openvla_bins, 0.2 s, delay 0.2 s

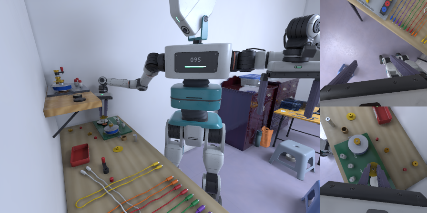R -428 63 1160, 3 99 -10, -100 3 1, 24. L 417 19 524, 3 95 32, -96 -6 27, 128. Base. Camera 515, -3 -95 -32

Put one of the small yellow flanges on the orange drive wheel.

128 134 130 128 128 128 28 128 128 128 128 128 128 255 128 128 128
